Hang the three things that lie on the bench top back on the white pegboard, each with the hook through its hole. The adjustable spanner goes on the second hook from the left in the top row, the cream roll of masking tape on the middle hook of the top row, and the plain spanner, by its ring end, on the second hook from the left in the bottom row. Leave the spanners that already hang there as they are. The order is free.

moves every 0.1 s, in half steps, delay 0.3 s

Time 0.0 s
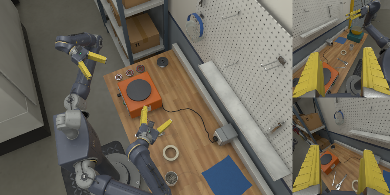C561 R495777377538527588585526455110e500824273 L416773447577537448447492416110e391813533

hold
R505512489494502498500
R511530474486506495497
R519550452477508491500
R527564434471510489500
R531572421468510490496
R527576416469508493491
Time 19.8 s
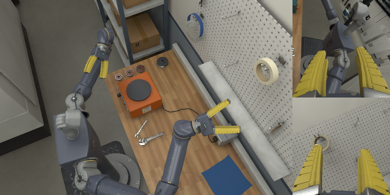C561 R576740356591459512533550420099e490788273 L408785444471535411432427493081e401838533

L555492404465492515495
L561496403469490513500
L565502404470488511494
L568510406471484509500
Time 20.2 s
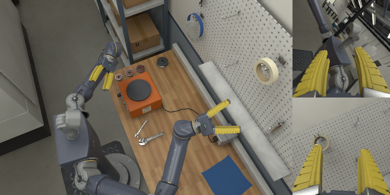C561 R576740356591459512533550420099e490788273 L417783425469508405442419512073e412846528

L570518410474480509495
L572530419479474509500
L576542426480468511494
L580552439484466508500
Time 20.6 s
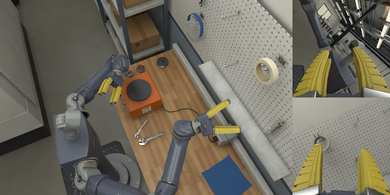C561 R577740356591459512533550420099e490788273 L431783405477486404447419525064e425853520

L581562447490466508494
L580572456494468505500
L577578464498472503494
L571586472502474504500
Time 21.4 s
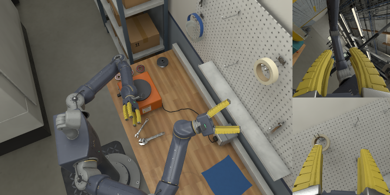C561 R577740356591459512533550420099e490788273 L462809382518470406448416517047e429853517

L553604501517472507500
L552604500520470509500e526440484
L549604500522468511500e536440476
L543600498524470512500e542450468
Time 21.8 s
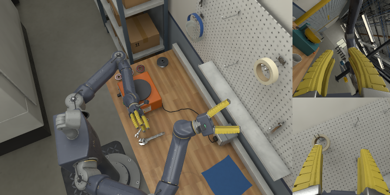C561 R576740356591459512533550420099e490788273 L474831380536478409450414501042e430845518

L540594499524470512500e546460462
L536588501525472513500
L530582502528474512500
L527576504530474514500
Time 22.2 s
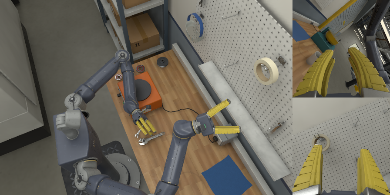C561 R576740356591459512533550420099e490788273 L484853380556494417458412478042e436836513

L522572503528476515500e548466446
L517568504528478515500e546466445
L511564508530478516500e545468443
L506558509530480516500e540468443
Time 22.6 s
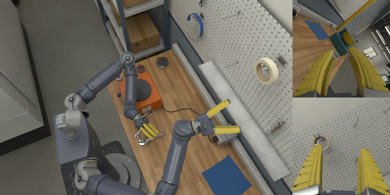C561 R576740356591459512533550420099e490788273 L490870381570515430472415454042e446831504

L502556511529480518500e539468442
L497552515529482518500
L493550517531482519500
L487546518531484519500
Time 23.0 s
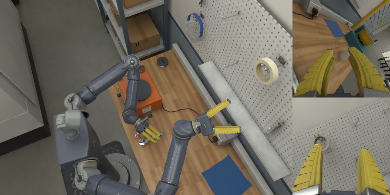C561 R576740356591459512533550420099e490788273 L492884383576536446489425434042e454825493

L483544520531486519500
L481544523531486522500e526452432
L479540522531486522500
L477536523531488522500
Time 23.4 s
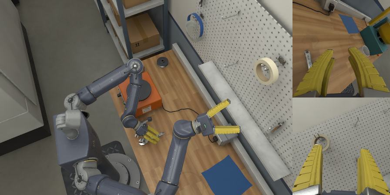C561 R577740356591459512533550420099e490788273 L490894387575556466507441419042e461818481

L476536524530488523500
L476534524530488523500
L476532524530488523500
L473530525529488525500
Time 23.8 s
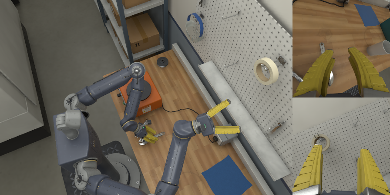C561 R577740356591459512533550420099e490788273 L486903392568572487522463410042e465809468

L474530526527490524500
L481546521522492521500
L491558516517494514500
L500558510509496509500
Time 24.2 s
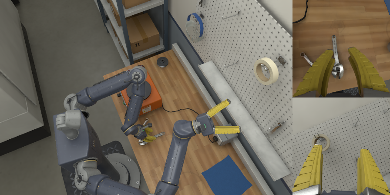C561 R576740356591459512533550420099e490788273 L480910398555583509534487407042e468802454

L504548505
L503528502e506536512
L502512501e503528520
Le500514514
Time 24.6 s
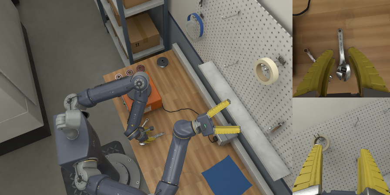C561 R576740356591459512533550420099e490788273 L479921401546586519538500407042e471806446

hold
hold
hold
hold
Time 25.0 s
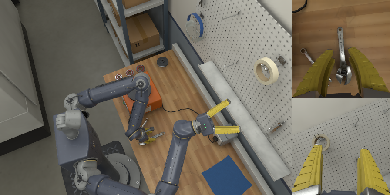C561 R576740356591459512533550420099e490788273 L479924401546587519538500407042e472812448

hold
L500514500500504500500e502530518
L500528503500506500500e504558537
L501530506e504554530
L500524503500502500500e502536514
L498520499e501530508
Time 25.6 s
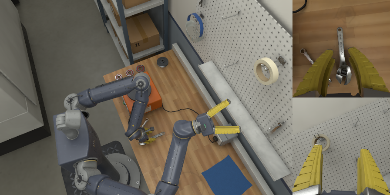C561 R576740356591459512533550420099e490788273 L479924401547587518537500407042e472814449

L500518500e501532513
L500512500e498530516
Le498528516
L500510500
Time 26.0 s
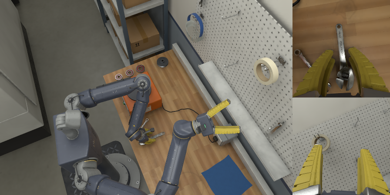C561 R576740356591459512533550420099e490788273 L479930401547587518535500406042e472823454

hold
hold
hold
L500510500500500500490
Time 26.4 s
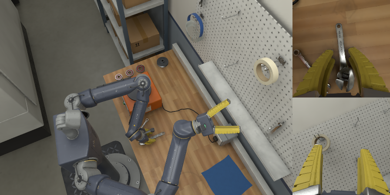C561 R576740356591459512533550420099e490788273 L479930401547587517535500406042e472827457

L500510500500500500490
L500510500500500500490
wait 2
L500510500500500500490
L500510500500500500490
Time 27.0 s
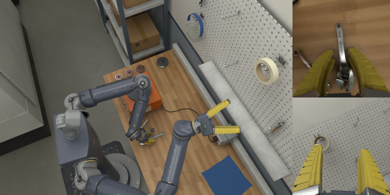C561 R576740356591459512533550420099e490788273 L479930401547587517535500406041e472827457

L500510500500500500490
L500510500500500500490
hold
L500510503500500500470
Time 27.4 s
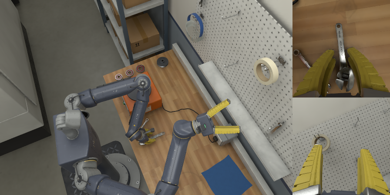C561 R576740356591459512533550420099e490788273 L479930401547587517535500406036e472827457

hold
hold
hold
hold
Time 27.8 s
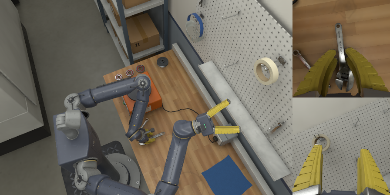C561 R576740356591459512533550420099e490788273 L479931401547587517534500406020e472827457

hold
L508480506
L518450510
L528416510500500497500
L530396509501500496500
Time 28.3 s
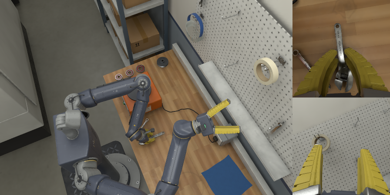C561 R576740356591459512533550420099e490788273 L479931401546587517534500406019e472827457

L534388511502498494500e472402519
L532388513504498491500e469408517
L532388513505500489500
L534388511506500487500
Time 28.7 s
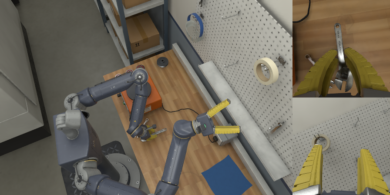C561 R576740356591459512533550420099e490788273 L484915403548586517534500406019e469812461

L535388513506500487500
L534388514505500486500
L534390514505498486500
L534390511505498486500
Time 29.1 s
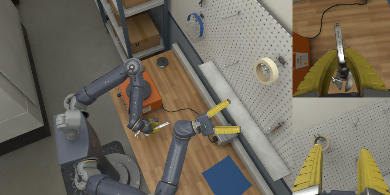C561 R576740356591459512533550420099e490788273 L491892406554582520535500406019e461793464

L534390511506500487500e454442514
L532388513506500487500
L533388516505498486500
L532388513505500486500
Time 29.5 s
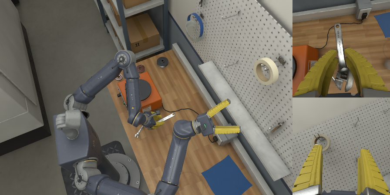C561 R576740356591459512533550420099e490788273 L499868409561575523536500407019e451776466

L532390513505500486500
L534390511505498486500
L534388511505498486500
L532388513505500486500
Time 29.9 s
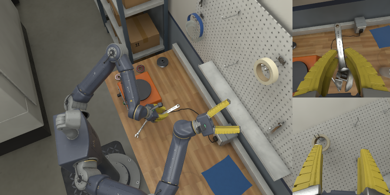C561 R576740356591459512533550420099e490788273 L506844412568569526536500407019e441766469

L534388514505500486500
L532390513508500486500
L532388510508500486500
L532388513505500486500
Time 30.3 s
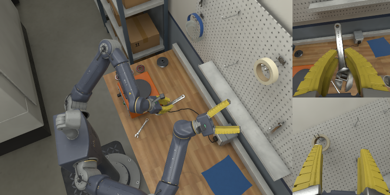C561 R576740356591459512533550420099e490788273 L513821414574561529536500407019e432758471

L532390513505500486500
L532390513506500485500
L532390513506498485500
L532388513505498486500
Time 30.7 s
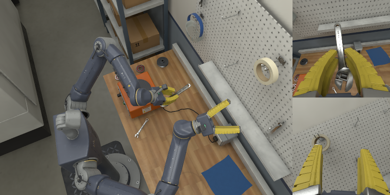C561 R576740356591459512533550420099e490788273 L520797417579553531536501407019e427754470

L532388513505500486500
L531388512506500485500
L532388513506500485500
L532390510506500485500
